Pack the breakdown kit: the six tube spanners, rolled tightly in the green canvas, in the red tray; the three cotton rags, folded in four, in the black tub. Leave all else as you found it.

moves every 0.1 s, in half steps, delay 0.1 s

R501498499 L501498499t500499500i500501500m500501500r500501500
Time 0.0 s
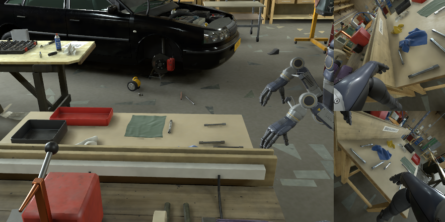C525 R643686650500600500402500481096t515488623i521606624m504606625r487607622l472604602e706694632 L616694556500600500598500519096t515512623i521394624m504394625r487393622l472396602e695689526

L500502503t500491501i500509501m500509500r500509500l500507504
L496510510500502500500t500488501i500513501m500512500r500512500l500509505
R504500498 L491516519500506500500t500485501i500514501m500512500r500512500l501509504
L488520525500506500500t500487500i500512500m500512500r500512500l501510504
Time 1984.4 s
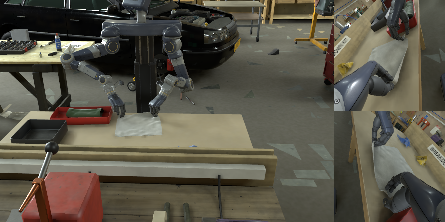C525 R425734720500600500566500425023t515528624i523566626m506566625r490540566l479539560e339660771 L481732713500600500582500557000t515460624i524451625m506453625r490457556l478458551e534712789

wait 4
R499502501
R499504501
R501504501
R500504503
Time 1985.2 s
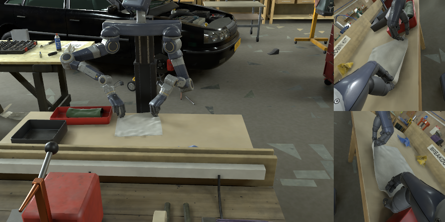C525 R425734720500600500566500425023t515528624i523566626m506566625r490540566l479539560e339660771 L481732713500600500582500557000t515460624i524451625m506453625r490457556l478458551e534712789

R500504503
hold
hold
R499504504t500505500i500494500m500495500
R497504506
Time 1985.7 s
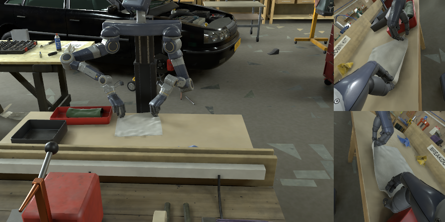C525 R425734720500600500566500425021t515529624i523565626m506564625r490540566l479539560e339660771 L481732713500600500582500557000t515460624i524451625m506453625r490457556l478458551e534712789

R496504507i500494500m500495500
R493504507t500504500i500494500m500495500
R492504509t500504500i500494499m500495500
R493504510t500504500i500492499m500495500
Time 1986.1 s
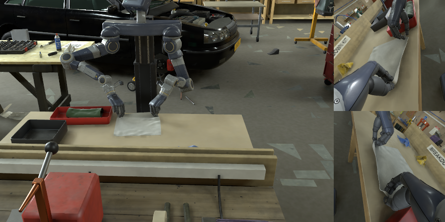C525 R424734721500600500566499425009t515534624i524559626m506557625r490540566l479539560e338660773 L481732713500600500582500557000t515460624i524451625m506453625r490457556l478458551e534712789

R492504509t500504500i500497499m500495500
R493504507t500504500m500495500
R493504507t500504500i499498499m500495500
Rt500504500m500495500
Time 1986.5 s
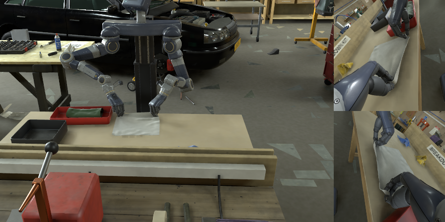C525 R423734722501600500566499425002t515538625i525559626m506552626r490540566l479539560e337660774 L481732713500600500582500557000t515460624i524451625m506453625r490457556l478458551e534712789

Rt500505500m500494500
Rt500507499m500498499
Rt500506499m499497498
Rt501514495i498493498m499492496r500500499l500500499
Rt502522491i497488496m498487494r500500497l500500497
